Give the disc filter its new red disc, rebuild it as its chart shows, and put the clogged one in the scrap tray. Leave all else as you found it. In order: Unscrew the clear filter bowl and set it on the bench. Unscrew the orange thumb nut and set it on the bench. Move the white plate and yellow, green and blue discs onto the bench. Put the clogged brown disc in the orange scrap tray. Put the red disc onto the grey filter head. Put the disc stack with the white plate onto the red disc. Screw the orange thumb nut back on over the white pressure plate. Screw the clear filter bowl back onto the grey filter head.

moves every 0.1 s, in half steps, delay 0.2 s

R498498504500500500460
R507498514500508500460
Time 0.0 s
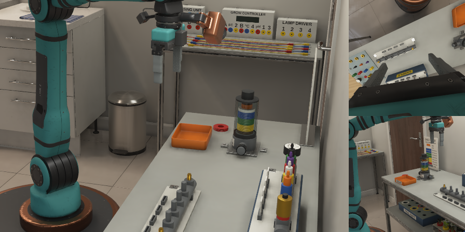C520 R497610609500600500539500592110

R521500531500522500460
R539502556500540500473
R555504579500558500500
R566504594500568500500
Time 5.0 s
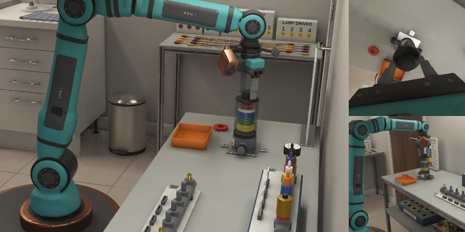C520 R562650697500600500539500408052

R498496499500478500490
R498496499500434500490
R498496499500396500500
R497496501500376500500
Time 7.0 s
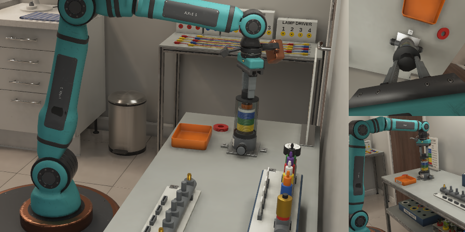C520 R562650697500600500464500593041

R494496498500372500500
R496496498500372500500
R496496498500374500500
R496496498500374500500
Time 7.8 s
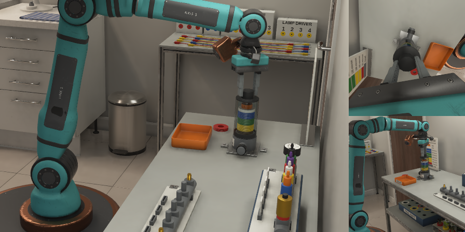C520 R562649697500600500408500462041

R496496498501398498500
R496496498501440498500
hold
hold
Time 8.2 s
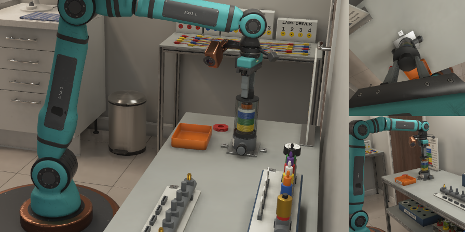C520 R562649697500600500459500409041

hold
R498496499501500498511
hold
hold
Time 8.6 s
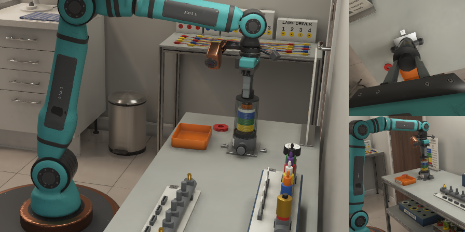C520 R562649697500600500469500405041

R498498499
R498498499500508500500
R498498499500546500500
R498498499500590500500
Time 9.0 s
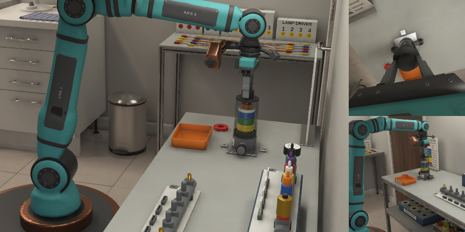C520 R562649697500600500469500405052

R498498499500620500500
R498498499500630500500
R498500499502632501500
R496500498503634499500
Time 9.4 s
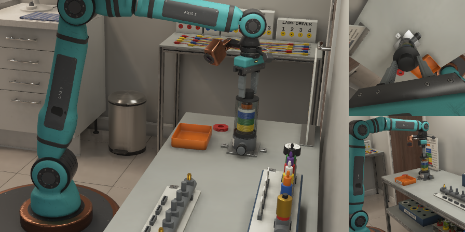C520 R562649697500600500424500435052

R496500498501634498500
R497498501501634498500
R497498501500632500500
R498498499500632500500
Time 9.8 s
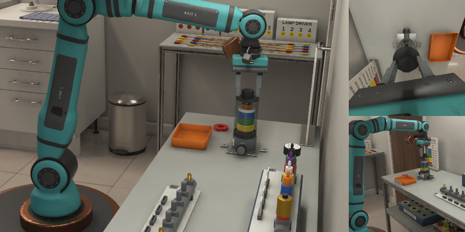C520 R562650697500600500401500514052

R498498499500632500500
R498498499501632498500
R498498499501632498500
R498496499501632498500
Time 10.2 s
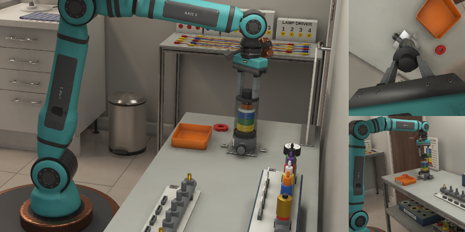C520 R562650697499600500443500582052

R497496501500632500500
R497496501500632500500
R497498501498634499500
R496498498498634499500
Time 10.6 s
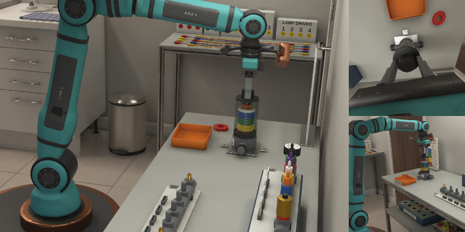C520 R562650697500600500523500597052

R496498498500632500500
R498498499500632500500
R498498499500632500500
R498496499500632500500
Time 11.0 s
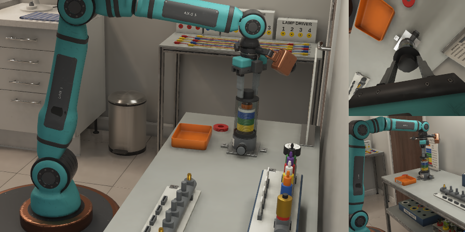C520 R562650697500600500588500548052

R498496499500632500500
R498496499499626502500
R497498501499586502500
R497498501500542500500
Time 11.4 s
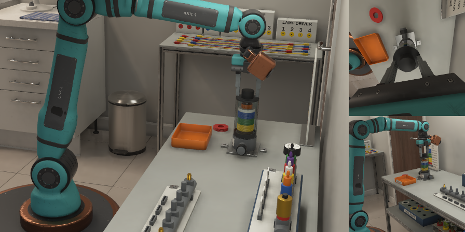C520 R562650697500600500595500468052

hold
hold
hold
R498498499500500500460
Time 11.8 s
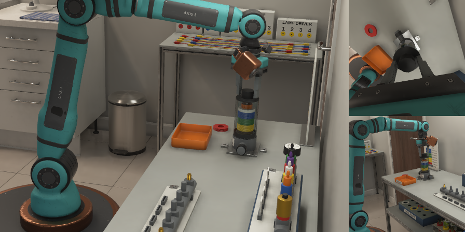C520 R562650697500600500582500443052

R498498499500500500460
R498498499500500500460
R496498498500500500490
R496498498500492500490
R496496498500454500490
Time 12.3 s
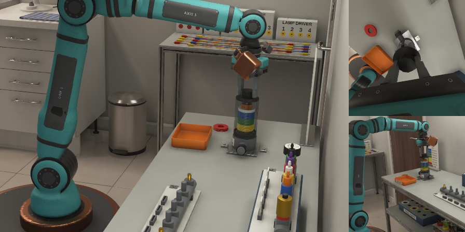C520 R562650697500600500582500443041

R498496499500410500500
R498494499500378500500
R498494499500368500500
R498494499500368500500
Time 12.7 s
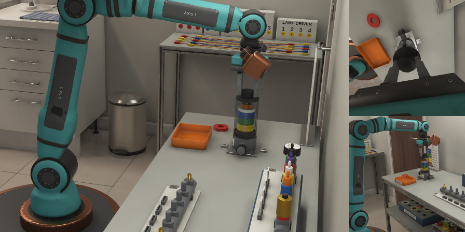C520 R562650697500600500597500474041

R498494499498368499500
R498492499498368499500
R498492499498368499500
R498492499498368499500
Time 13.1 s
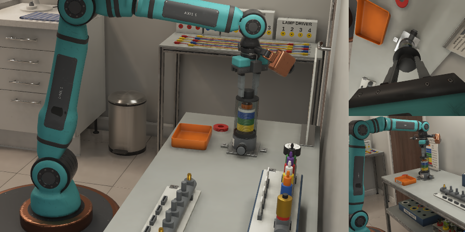C520 R562650697500600500584500554041

R498490499498368499500
R498490499498366499500
R498490499499366497500
R498490499499368497500
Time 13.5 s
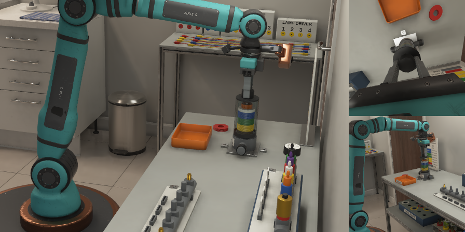C520 R562650697499600500517500599041

R498490499501368498500
R498490499501368498500
R498490499501368498500
R497490501501368498500
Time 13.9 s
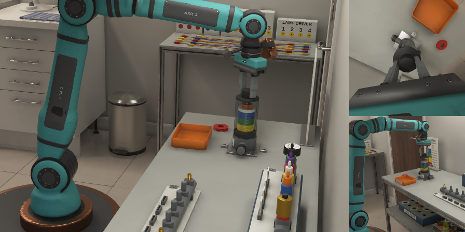C520 R562649697499600500438500578041

R497490501501368498500
R497490501501366498500
R497490501501366498500
R497490501501368498500
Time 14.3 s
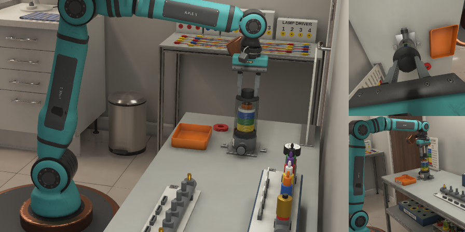C520 R562649697500600500400500507041

R497490501501368498500
R497490501500368500500
R497490501500374500500
R497490501500414500500
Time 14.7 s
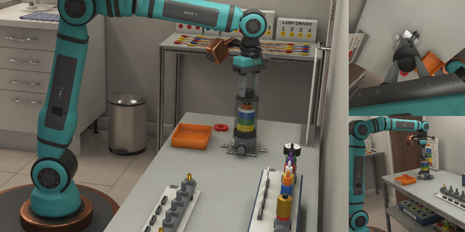C520 R562649697500600500428500431041

R497492501500458500500
hold
hold
hold
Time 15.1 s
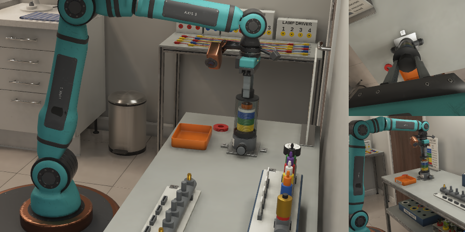C520 R562649697500600500469500405041

R496492500502500501511
hold
hold
R499500497500502500500
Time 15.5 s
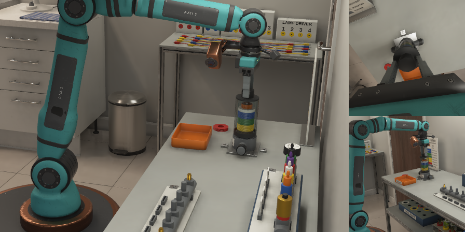C520 R562648697500600500469500405052

R498500499500508500500
R498498499500546500500
R498498499500588500500
R498498499500616500500
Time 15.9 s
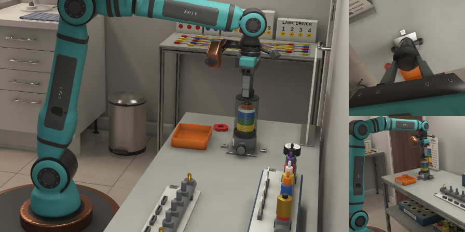C520 R562648697500600500466500406052

R498500499500626500500
R498500499500628500500
R498500499501628498500
R498500499501628498500
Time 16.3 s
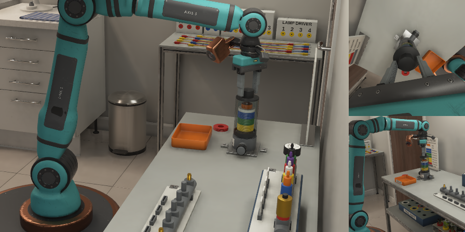C520 R562649697500600500413500451052

R498498499501628498500
R498498499500628500500
R498498499500628500500
R496498500501628498500
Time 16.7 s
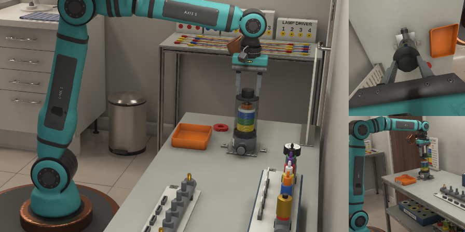C520 R562649697500600500404500529052

R496498500501628498500
R496498500501628498500
R498498499500628500500
R498498499500628500500
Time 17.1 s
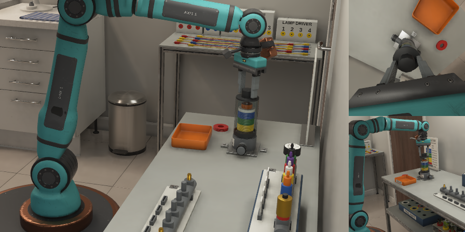C520 R562649697500600500454500589052

R498496499500628500500
R498496499498628499500
R498496499498628499500
R498498499498628499500
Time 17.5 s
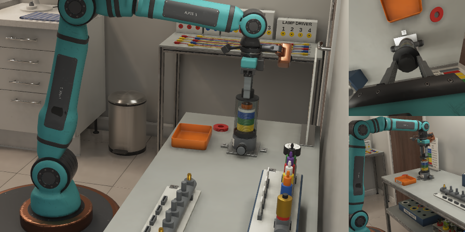C520 R562649697499600500533500595052

R498498499500628500500
R498498499500628500500
R498498499500620500500
R497498501500582500500
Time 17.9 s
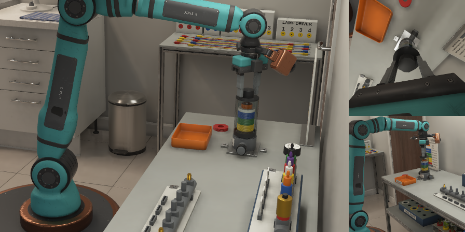C520 R562649697500600500591500542052

R497496501500540500500
hold
hold
hold
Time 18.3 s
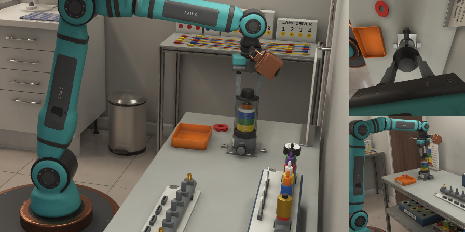C520 R562649697500600500600500496052

R496498498500500500460
R496498498500500500460
R498498499500500500460
R498498499500500500490
R498498499500492500490
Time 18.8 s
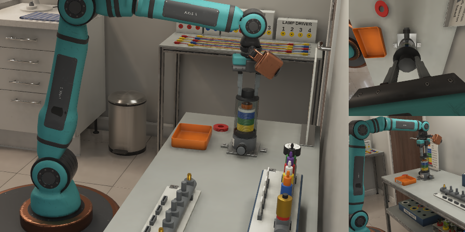C520 R562649697500600500600500496041

R498496499500454500490
R498496499500412500500
R498496499498384499500
R498494499500376500500
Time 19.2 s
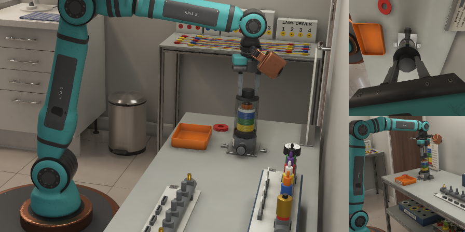C520 R562649697500600500599500512041

R498494499500374500500
R498494499501372498500
R498492499501372498500
R498492499501372498500
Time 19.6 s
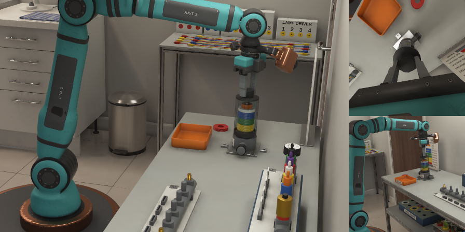C520 R562649697499600500562500578041

R498492499501372498500
R498492499501372498500
R498492499501372498500
R498492499501372498500
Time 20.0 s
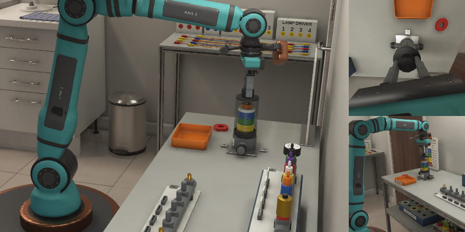C520 R562649697500600500486500599041

R498492499501372498500
R498492499501372498500
R498492499500372500500
R497492501500372500500
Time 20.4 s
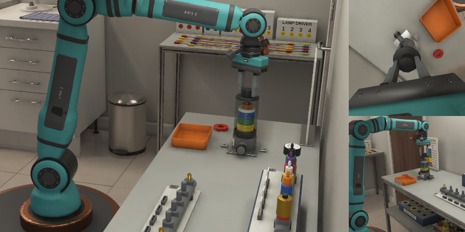C520 R562649697500600500419500559041

R497492501500372500500
R497492501500372500500
R497492501500372500500
R497492501500372500500
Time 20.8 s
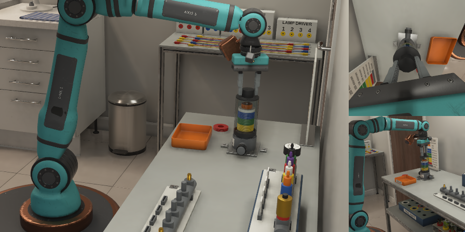C520 R562649697500600500402500482041

R497492501500372500500
R497492501500378500500
R497492501500416500500
hold
